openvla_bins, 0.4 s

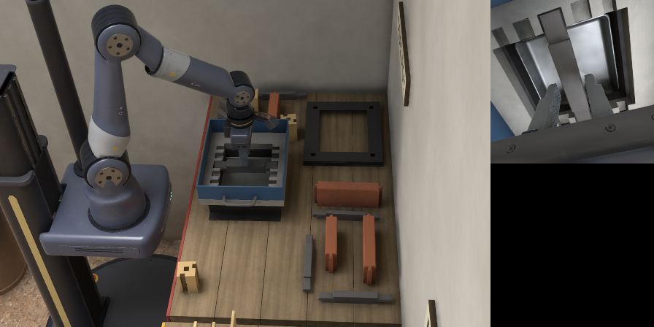R -1 -20 1945, 7 71 70, -8 70 -71, 33. Base. Camera 1465, -8 -71 -69

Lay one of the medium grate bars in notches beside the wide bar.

149 143 70 123 80 81 83 128 128 128
